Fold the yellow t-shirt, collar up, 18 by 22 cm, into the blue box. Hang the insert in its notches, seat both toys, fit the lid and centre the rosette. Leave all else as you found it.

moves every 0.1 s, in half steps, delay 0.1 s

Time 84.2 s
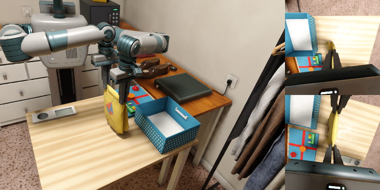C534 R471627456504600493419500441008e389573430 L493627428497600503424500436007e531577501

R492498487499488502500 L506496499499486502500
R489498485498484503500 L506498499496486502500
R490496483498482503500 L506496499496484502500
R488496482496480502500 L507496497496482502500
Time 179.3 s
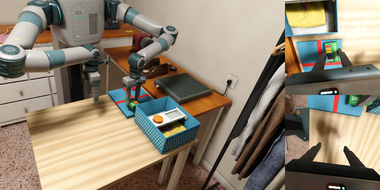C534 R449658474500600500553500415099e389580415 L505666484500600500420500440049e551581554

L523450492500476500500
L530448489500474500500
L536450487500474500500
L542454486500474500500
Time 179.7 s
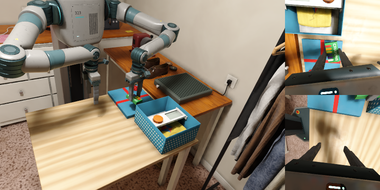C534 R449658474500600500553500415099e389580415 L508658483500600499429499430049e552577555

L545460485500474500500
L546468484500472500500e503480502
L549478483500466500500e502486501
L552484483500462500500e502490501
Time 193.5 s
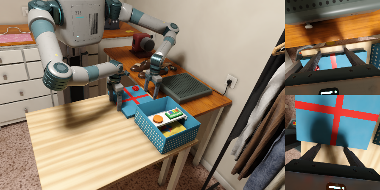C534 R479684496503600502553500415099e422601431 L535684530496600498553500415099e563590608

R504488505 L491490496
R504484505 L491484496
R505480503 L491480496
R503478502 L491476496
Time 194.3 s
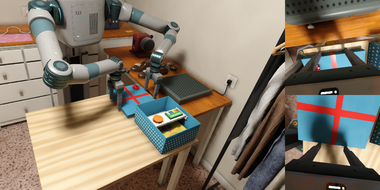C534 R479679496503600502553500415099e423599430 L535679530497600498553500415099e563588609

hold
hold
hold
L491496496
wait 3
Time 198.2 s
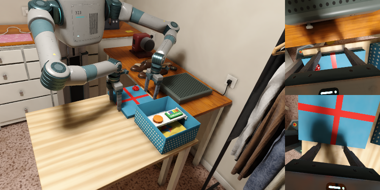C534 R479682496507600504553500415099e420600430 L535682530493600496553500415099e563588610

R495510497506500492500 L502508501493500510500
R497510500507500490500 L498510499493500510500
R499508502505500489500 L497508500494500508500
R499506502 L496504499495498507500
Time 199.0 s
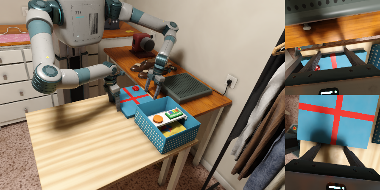C534 R479684496515598509553500415099e413603428 L535684531485598490553500415099e562589615

R507498505 L491498496
R508498506 L487498493
R511498508 L484498491
hold
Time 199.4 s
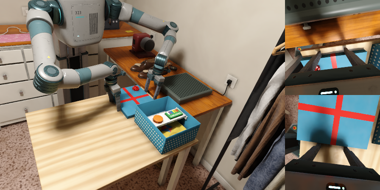C534 R479684496514599508553500415099e414603428 L535684530486599491553500415099e562589615

R511496508502500497500
hold
hold
hold
hold
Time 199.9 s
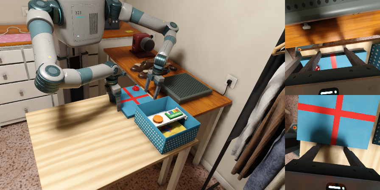C534 R479684496513599508553500415099e415603429 L535684530487599491553500415099e562589614

hold
R508490506 L483492493
R508484506 L483486493
R508478506 L485480494
R510476507 L485478494
R510476507 L485478494
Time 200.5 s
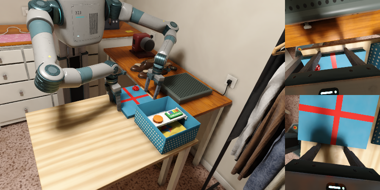C534 R479683496513599508553500415099e415603428 L535682530487599491553500415099e562589614

R509480509 L486480492
R509484509
hold
hold
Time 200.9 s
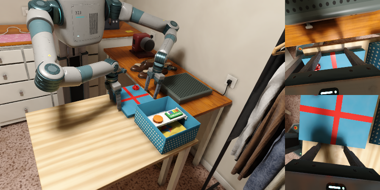C534 R479680496513599508553500415099e415601428 L535680530487599492553500415099e563587615

hold
R508500506 L485500494
R508504506 L485504494
R508506506 L485508494
R508506506 L487508493498500503500
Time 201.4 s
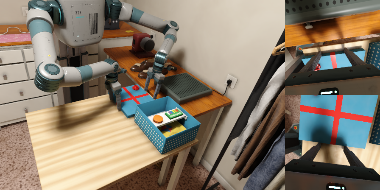C534 R479681496513599508553500415099e415601428 L535680530487599492553500415099e563587615

R507508505501500498500 L489508495500500500500
R502508504499500502500 L491510496502500497500
R500512503497500505500 L492510497503500495500
R499512502495500507500 L496512499505500493500
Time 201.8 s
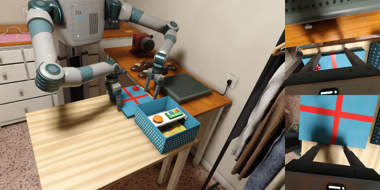C534 R479682496511599507553500415099e416602428 L535682530489599493553500415099e563588613

R500506500495500507500 L497508500503500492500
R499502502495500507500 L496504499503500492500
R497502500495500507500e525492510 L494502501504500491500
R497502500494500508500 L494502501506500492500
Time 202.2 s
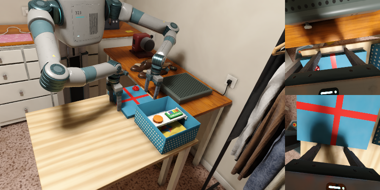C534 R479684496507600504553500415099e419602430 L535684530493600495553499415099e563589611

R500502500494500508500 L496502499506500492500
R502500501494500508500 L496500499506500492500
R502498504 L494498498
R504498505499500502500 L491498496
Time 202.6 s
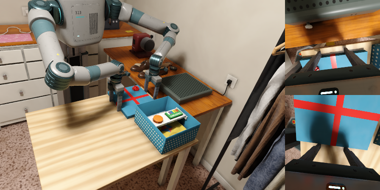C534 R479684496500600500553500415099e424601432 L535684530500600499553500415099e562590607

R507498505 L489498495
R510498507 L485498494
hold
hold
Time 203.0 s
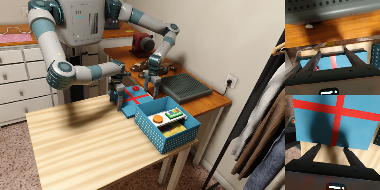C534 R479684496499600499553500415099e425601433 L535684530501600500553500415099e562590606

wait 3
R508494506 L486494495
R508488506 L486488495
R508480506 L487482493
R508476506 L487478493
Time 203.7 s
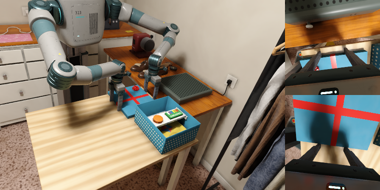C534 R479684496499600499553500415099e426600433 L535684530501600500553500415099e563590606

R507476507 L486476495
R507478507 L486478495
hold
hold
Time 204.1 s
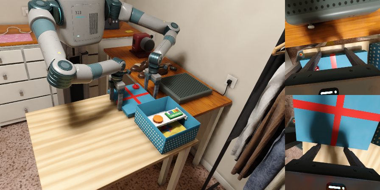C534 R479681496499600499553500415099e426599432 L535680530501600500553500415099e563588606

R508494506
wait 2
R508486506 L487488493
R508476506 L487478493
R508464506 L487466493
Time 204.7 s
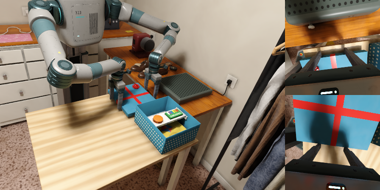C534 R479680496499600499553500415099e426598432 L535680530501600500553500415099e563588606

R508458506 L486460495
R508450506 L486452495
R508444506 L487446493e506468495
R509438504 L487438493e506464495
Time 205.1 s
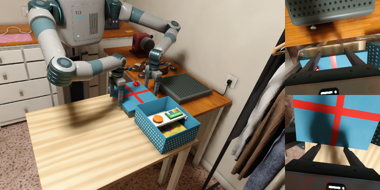C534 R479674496499600499553500415099e427595431 L535674530501600500553500415099e564585607

R511434505 L489434492
R512430504 L489430492
R514426500 L493430490
R519426494 L498428482
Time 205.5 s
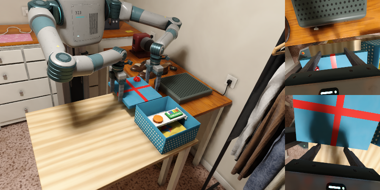C534 R480665496499600499553500415099e428589430 L535665530501600500553500415099e565579607

R526428484 L504430473
R532442476 L511442464
R536456467e497462490 L514458456
R541474460 L520474448
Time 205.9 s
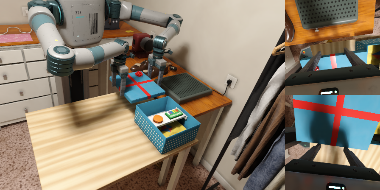C534 R482654493499600499553500415099e428581429 L537654528501600500553500415099e565573606

R546482452 L526484440
R554488445 L533488433
R560490437 L538492426
R564492430 L542492420e493498434
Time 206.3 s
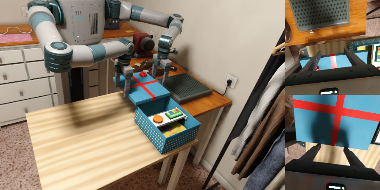C534 R488650486498600500553500415099e427577427 L543650520501600501553500415099e565572600

R565492426 L543494415e491498427
R566492424 L544494414e489498423
R563494425 L544496414e486500419
R563496429 L542496417
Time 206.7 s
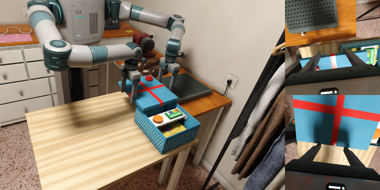C534 R497649473498600500553501415099e427575427 L553649507500600501553501415099e564571589

R560496433 L540496420
R558496436 L537496423
R555496436 L535498424
R554500438 L533502426
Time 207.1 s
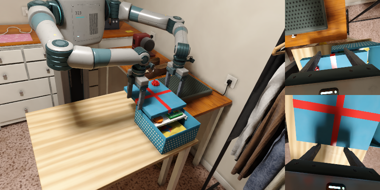C534 R508649458498600500553501416099e429575428 L563649493500600501553501415099e562571577

R553502440 L532504427
R551504443 L530506430
R548504446 L528506434
R545506451 L523508440
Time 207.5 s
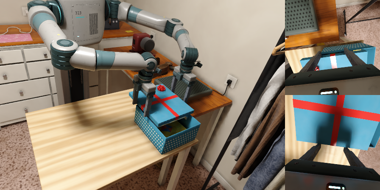C534 R515650448498600500554501416099e433575431 L570650483500600501553501415099e558573565

R542506459 L519508445
R536504464 L515506452
R533502472 L510504458
R525502479 L506502465
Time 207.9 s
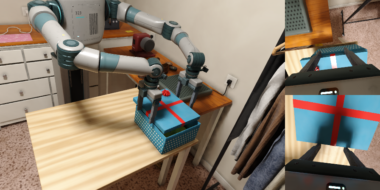C534 R521652439499600500554501416099e438576434 L577652474500600501554501416099e553574554

R522502486 L500502473
R516500494 L496500482
hold
L487498493
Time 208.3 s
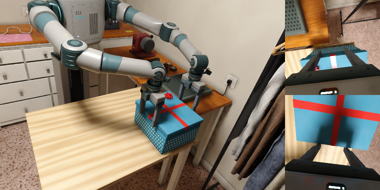C534 R525653434499600500554501416099e440576436 L580653469501600501553500416099e549575548

hold
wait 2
R504498508 L485500494
hold
R501500508 L486502495
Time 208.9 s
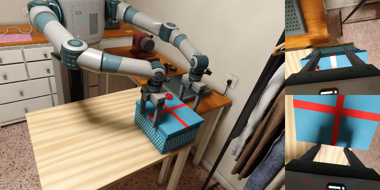C534 R525653434499600499553500415099e440576436 L581653468501600500553500415099e549575548

R501500508 L486502495499502502500
R500500507501502498500 L486504495
R500500507 L488502496499502502500
R500500507501502498500
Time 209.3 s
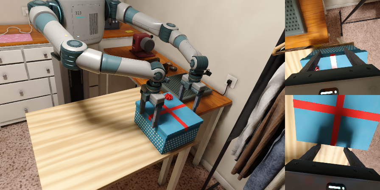C534 R525654434499600500553500415099e440577436 L580654468501600500553500415099e548576548

hold
hold
R503496507
L490498497
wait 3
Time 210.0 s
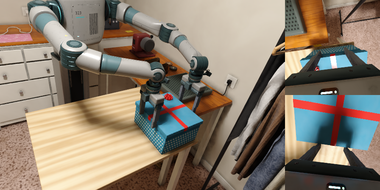C534 R524655434499600500552500415099e440577435 L581654468501600500552500415099e548576547

R503498507 L488500499
hold
R503502507 L488504499
R503502507 L490504497
R503504507 L490506497
R504504505 L490506497e490500480
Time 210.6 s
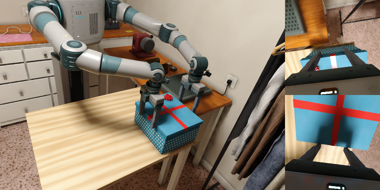C534 R524655434499600500553500415099e440577435 L580655468501600500553500415099e548576547

R504504505 L490504497e489502487
R504502505 L490502497e490502483
R501500506 L490502497
R501500506 L490504497
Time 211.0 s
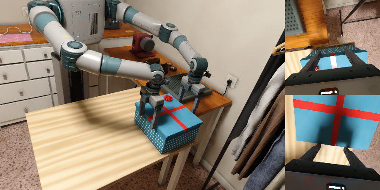C534 R524657434499600500553500415099e440578436 L580656468501600500553500415099e548576547

hold
hold
hold
hold
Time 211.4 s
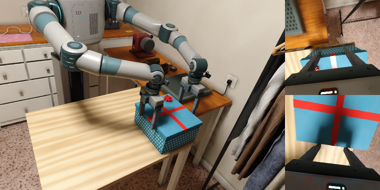C534 R524657434499600500552500415099e440578436 L580657468501600500552500415099e548576547

R503498507 L488500499
R503500507 L488502499
R503502507 L488504499
R504504505 L490504497
R504504505 L490504497
R504504505 L490504497
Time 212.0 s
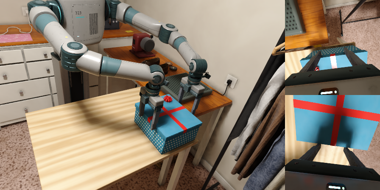C534 R524658434499600500553500415099e440579436 L580658468501600500553500415099e548577547

R504504505 L490504497
L490504497
R503502507 L490502497
R503500507 L490502497
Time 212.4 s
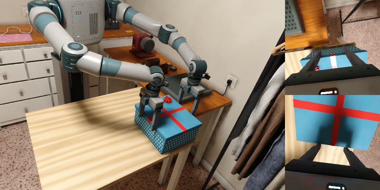C534 R524659434499600500553500415099e440580436 L580659468501600500553500415099e548578547

hold
hold
R504500505
hold
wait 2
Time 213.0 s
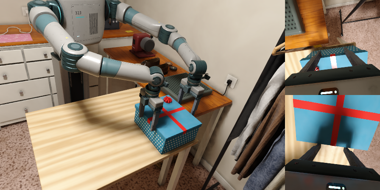C534 R524660434499600500553500415099e440580436 L580660468501600500553500415099e547578547

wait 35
R498498503 L494498501
R494498501 L499498504
R493498500 L503498507
R492494497501500498496 L504496508500500500496
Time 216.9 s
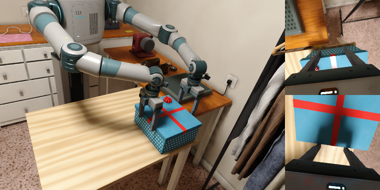C534 R524660434500600500552500415099e439580436 L580660468500600500552500415099e548578547

R494484498 L505484506
R496474499500500500495 L500472503500500500495
R497462500 L498462503
R499460502500500500490 L495458504500500500490
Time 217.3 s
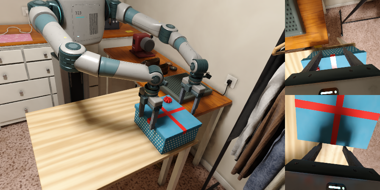C534 R523657433500600500552500415090e438579435 L581657469500600500552500415090e548577547

R505464506 L488464499
R513474512500500500492 L479474492500500500492
R522486518 L472486485
R528494520500500500494 L468494482500500500494
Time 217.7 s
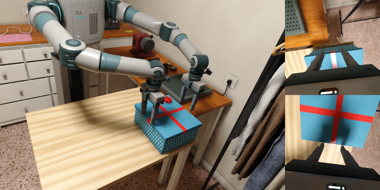C534 R525652434500600500552500415072e439576435 L580652468500600500552500415072e549574548

R528502520 L467500484
R526506519 L470506486
R515510513 L479508492
R509510509 L486510495
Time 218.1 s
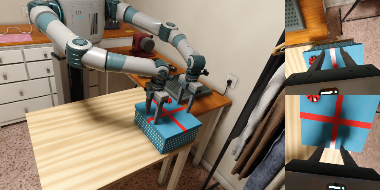C534 R530652437500600501552501415066e444576439 L575652465500600500552500415066e548575546

R500510503 L493510500
R499508502 L494508501500500500497
R497508500 L496508502
R497508500 L496508502
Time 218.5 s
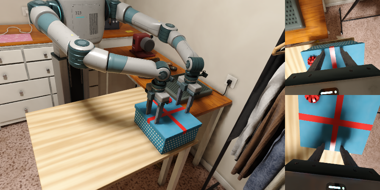C534 R531654438500600500552500415066e446577440 L574654464500600500552500415063e547576545

R497508500 L498508503
R496510502 L498510503
hold
hold
